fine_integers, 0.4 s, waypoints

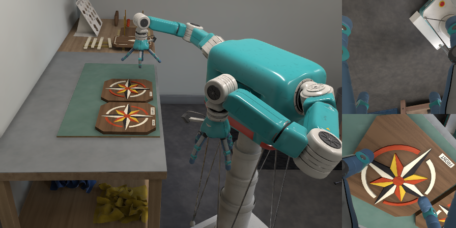R 190 -637 151, 0 0 -100, 56 83 0, 79, tips 0 -47 123, 96 0 108, 0 46 123, -95 0 109. L 404 206 199, 0 0 -100, 0 -100 0, 126, tips 0 73 123, 73 0 123, 0 -73 123, -73 0 123. Base. Camera 972 802 793, -49 -71 -50, -84 54 5
18973,-63673,15139,-9111,-30062,-32,7949,0,-4656,12318,9648,0,10832,0,4632,12322,-9540,0,10933,40439,20575,19865,-31415,-2,23,12610,0,7273,12312,7280,0,12308,0,-7279,12308,-7279,0,12309,0,0,0

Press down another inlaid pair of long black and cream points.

done
